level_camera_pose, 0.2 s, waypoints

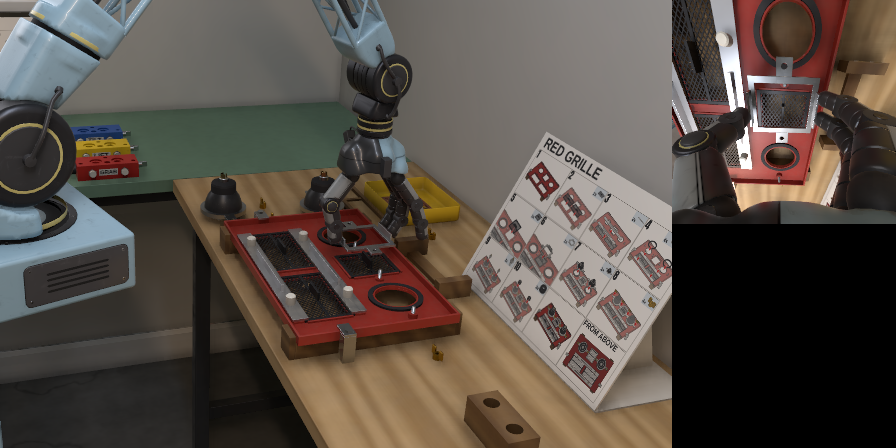R 95 664 1478, 0 100 0, 93 0 36, 86, tips 0 -57 176, 30 51 178, 0 52 178, -30 95 176. Camera 728, 3 41 91, 100 -6 0
R524666620500600500593500536086t500500500i500500500m500500500r500500500

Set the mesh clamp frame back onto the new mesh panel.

R527669614501600500593499537071t500522498i500483498m500482498
